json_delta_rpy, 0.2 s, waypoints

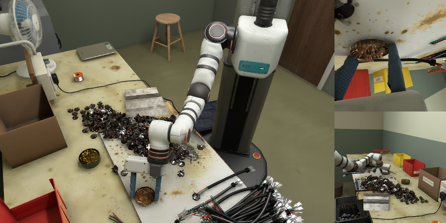R 666 -249 18, 56 7 -83, -12 99 1, 67. Camera 1051 -100 725, -73 -21 -65, -28 96 0

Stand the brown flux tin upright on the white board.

{"arm": {"position": {"x": 0.3, "y": -2.2, "z": 0.1}, "grip": 0.59}}
